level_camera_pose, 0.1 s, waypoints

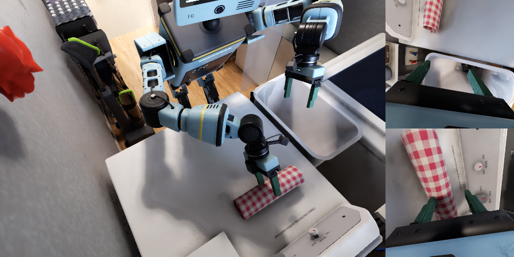R 205 688 200, 32 75 -58, 36 -66 -66, 70. L 337 599 478, 2 89 -46, -43 42 80, 90. Base. Camera 776, -5 85 52, 100 6 0
R551672300532575442536434434070 L584650369502589454457542580090 B500500500

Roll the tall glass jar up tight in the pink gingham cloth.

R550672301531576443536435433070
